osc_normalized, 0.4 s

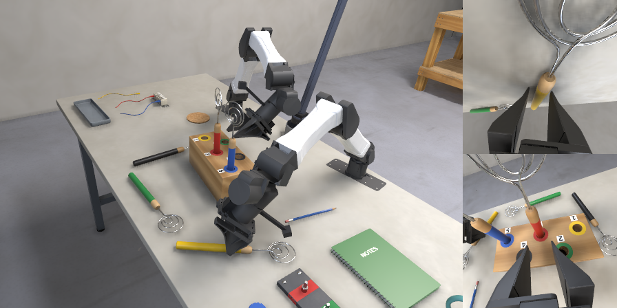R 404 34 167, 73 -20 -65, -27 -96 -1, 42. L 625 271 16, 46 -36 -81, 71 70 10, 38. Camera 1074 694 676, -60 -60 -53, -73 69 5

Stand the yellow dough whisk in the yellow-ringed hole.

[-0.001, -0.003, 0.005, 0.007, -0.002, -0.006, -0.11, -0.013, -0.019, -0.008, -0.028, 0.013, -0.004, 0.77]
